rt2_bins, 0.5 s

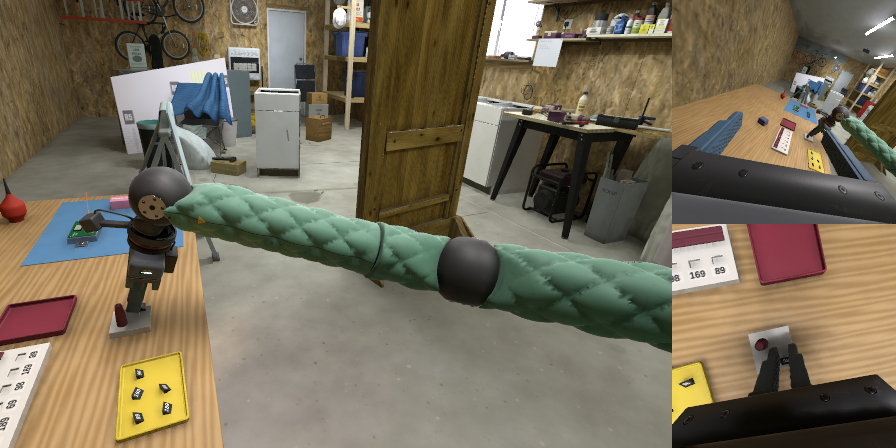R 844 461 38, 20 30 -93, 98 -16 15, 14. L 359 731 299, 100 2 -7, 3 -99 14, 110. Camera 209 459 443, 78 -48 -41, -51 -86 5

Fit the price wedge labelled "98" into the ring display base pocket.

0 126 129 121 128 128 128 255 128 128 128 128 128 128 0
